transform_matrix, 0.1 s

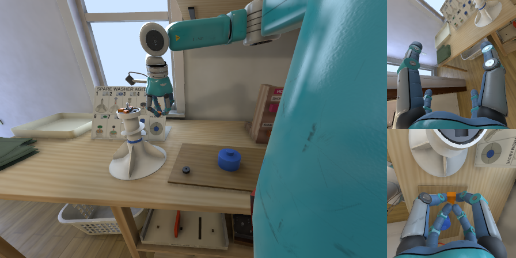R 459 -381 224, 17 -16 -97, -25 -96 12, 15, tips 0 -18 122, 17 0 122, 0 10 118, -7 0 118. L 382 254 458, 70 -53 -48, -66 -74 -15, 126, tips 0 73 123, 73 0 123, 0 -73 123, -73 0 123. Base. Head -57 26. Camera 126 -77 369, 50 -75 -43, -83 -55 0
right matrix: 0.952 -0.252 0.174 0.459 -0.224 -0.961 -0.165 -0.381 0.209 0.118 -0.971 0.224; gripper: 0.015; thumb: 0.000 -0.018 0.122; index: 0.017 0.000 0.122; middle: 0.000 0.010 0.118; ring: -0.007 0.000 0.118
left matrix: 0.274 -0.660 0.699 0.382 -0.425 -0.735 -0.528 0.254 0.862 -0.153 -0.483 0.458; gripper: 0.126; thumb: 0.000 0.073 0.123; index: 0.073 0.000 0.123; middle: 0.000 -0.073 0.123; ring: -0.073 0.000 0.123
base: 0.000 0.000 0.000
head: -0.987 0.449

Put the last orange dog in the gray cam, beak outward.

right matrix: 0.983 -0.178 0.037 0.503 -0.167 -0.964 -0.209 -0.364 0.073 0.199 -0.977 0.250; gripper: 0.000; thumb: 0.000 -0.011 0.119; index: 0.008 -0.001 0.118; middle: 0.000 0.008 0.118; ring: -0.007 0.000 0.117
left matrix: 0.274 -0.661 0.699 0.382 -0.425 -0.735 -0.528 0.254 0.863 -0.153 -0.482 0.457
